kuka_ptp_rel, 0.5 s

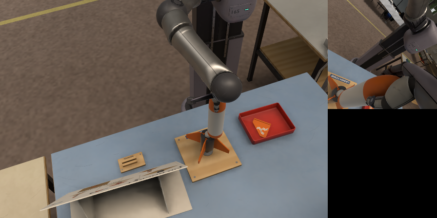R joints 111 34 59 57 -43 -114 -142, 497 -216 1090, 1 1 -100, -96 29 -1, 41, tips 13 13 105, 18 66 106, 2 67 105, -10 60 102. Torso joints 834. Base. Camera 994 -426 1780, -60 6 -80, 21 97 -8

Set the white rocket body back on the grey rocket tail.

PTP_REL {A1 1.82, A2 -0.53, A3 -4.93, A4 1.15, A5 1.32, A6 1.45, A7 -3.93}
GRIP(26.3)
SET_thumb({thumb_x -1.2, thumb_y 0.3, thumb_z 0.1})
SET_middle({middle_x 1.3, middle_y -0.4, middle_z 0.1})
